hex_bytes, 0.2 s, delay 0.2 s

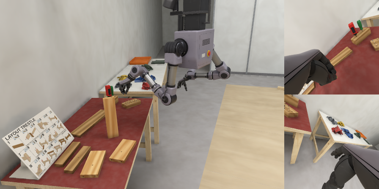R 384 678 1973, 0 100 0, -57 0 82, 96, tips 15 -12 123, 26 105 124, 5 106 125, -16 106 122, -40 102 103. L -167 524 1503, -9 100 -3, 93 7 -35, 0, tips 15 -39 124, 21 -52 125, 5 -53 126, -12 -43 56, -28 -40 52. Base. Camera 801, -2 34 94, 100 6 0

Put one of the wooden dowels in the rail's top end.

800800800800800800000800800800800800800800800800800800800800800800800800800800800800FFF800800800800800800800800800800800800800800800778809937
